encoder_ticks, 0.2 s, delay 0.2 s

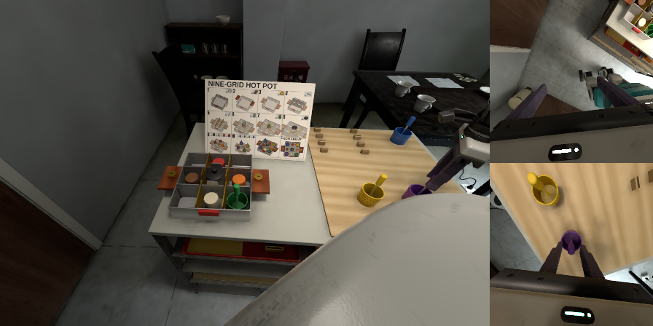R joints 77 118 -95 79 -80 75 -60, 133 -729 118, 0 0 -100, 33 -94 0, 44. L joints -1 130 40 100 -40 111 -145, 301 321 497, 0 0 -100, 0 -100 0, 128. Torso joints 399. Base. Head -34 45. Camera 137 -46 571, 59 -40 -70, -57 -82 0
2921,3390,968,2944,1133,2901,1366,44,2034,3530,2505,3182,1595,3312,403,128,399,0,0,2048,1656,2557

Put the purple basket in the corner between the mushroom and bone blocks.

2921,3390,968,2943,1134,2900,1365,7,2034,3530,2505,3182,1595,3312,403,128,399,0,0,2048,1657,2557
